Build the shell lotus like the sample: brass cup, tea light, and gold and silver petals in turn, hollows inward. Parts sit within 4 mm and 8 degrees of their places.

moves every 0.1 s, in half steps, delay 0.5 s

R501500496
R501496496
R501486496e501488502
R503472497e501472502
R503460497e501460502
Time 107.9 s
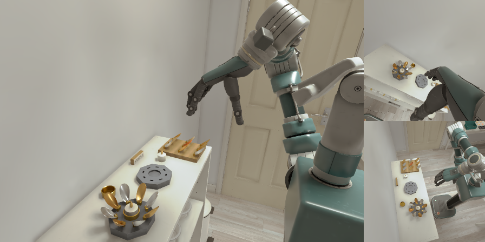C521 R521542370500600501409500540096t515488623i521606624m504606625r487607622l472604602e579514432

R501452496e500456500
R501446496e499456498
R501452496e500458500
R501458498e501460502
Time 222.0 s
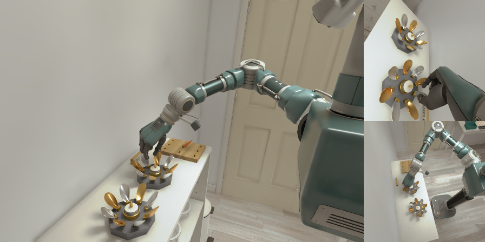C521 R478599421484595528427508432008t515531624i516564626m506544575r490540566l478539560e569530467

R515446519484520494500t500484500i499516500e531484506
R524436533474532488500t500482500i500518500
R526432541470536488500t500484500i500516500
R525436537470534490500
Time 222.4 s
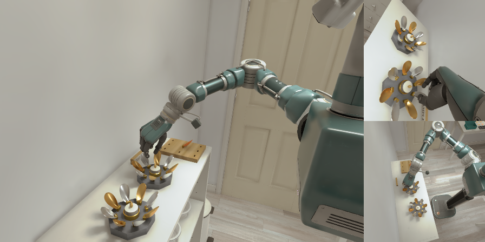C521 R478598421485595528427508432008t515530624i516564626m506544575r490540566l478539560e570530467

R520450528478526494500
R513464517484518496500
R505482505493510498500
hold
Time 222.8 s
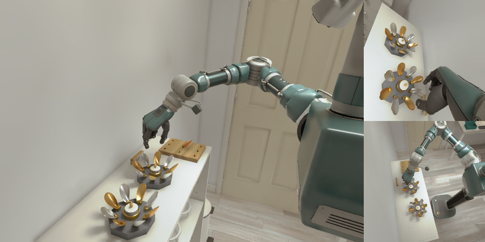C521 R481587425493598518419504442032t515515624i515580626m506544575r490540566l478539560e576527468

hold
R501500498500500500500
hold
hold
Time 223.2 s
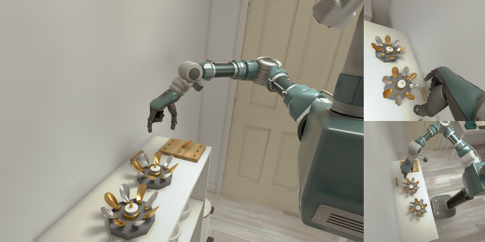C521 R486576431500600501409500459047t515504624i515589626m506544575r490540566l478539560e584527470

hold
hold
hold
hold
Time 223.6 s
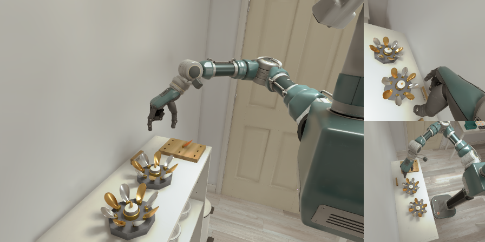C521 R486576431500600500408500461048t515504624i515590626m506544575r490540566l478539560e585527470

hold
hold
hold
hold
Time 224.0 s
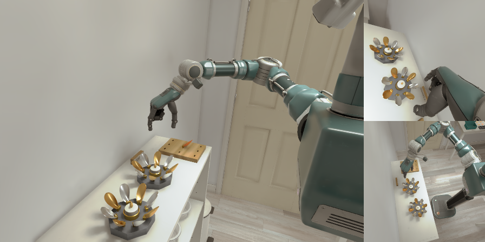C521 R486576432500600500408500461048t515504624i515590626m506544575r490540566l478539560e585527470

hold
hold
hold
hold
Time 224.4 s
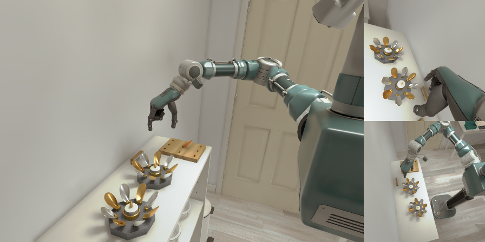C521 R486576432500600500408500461048t515504624i515590626m506544575r490540566l478539560e585527470

done
